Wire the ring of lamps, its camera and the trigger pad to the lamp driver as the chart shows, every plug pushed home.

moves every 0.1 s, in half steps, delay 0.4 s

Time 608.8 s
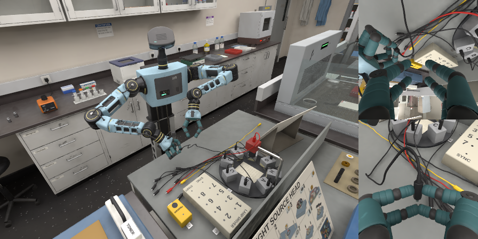C531 R493668439573568488485499401008t518488608i519512608m481505607r481495607e380618462 L510641444490578438599500484024t519520631i519480631m481480631r481520631e575586526

R537490485492502456500e523502480
R537490483492502456500e534482463
R536490481492502458500e543482458
R533490480493502460500e546500468
R538492481493502460500e550518474
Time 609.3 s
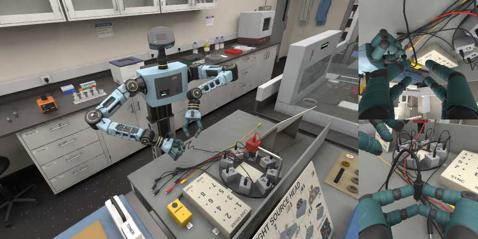C531 R501664435591540486485500401008t518488608i519512608m481505607r481495607e380620463 L510641444490578438599500484024t519520631i519480631m481480631r481520631e575586526

R539492483494500464500e551530483
R528494490496500476500e537524490
hold
hold
hold
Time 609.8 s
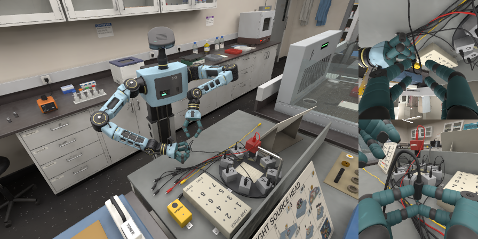C531 R510661430598508484484500401008t518488608i519512608m481505607r481495607e389620456 L511641444490578438599500484024t519520631i519480631m481480631r481520631e575586526

hold
hold
L499510485503500503500
R501498502 L497518467506500504500
L495524453508500506500
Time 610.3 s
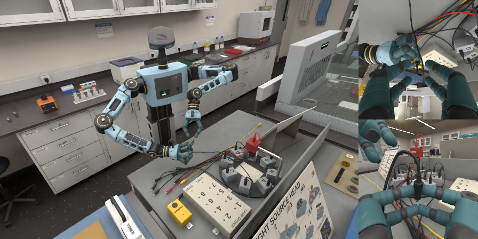C531 R512660429599500484484500401008t518488608i519512608m481505607r481495607e393623455 L510641444490578438599500484024t519520631i519480631m481480631r481520631e575586526

L492526452508500506500
L493524456506500506500
L496520463504500505500
L496514470
L496512476
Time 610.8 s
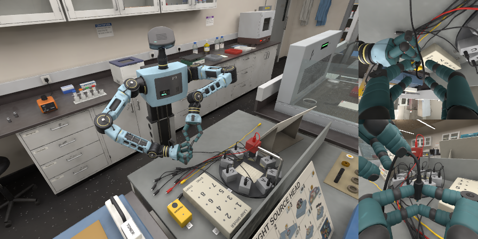C531 R512660429599501483483500401008t518488608i519512608m481505607r481495607e393623455 L510644437488580441599503484024t519520631i519480631m481480631r481520631e572588523

L495512479500500500500
L495510480
L498506488
hold
hold
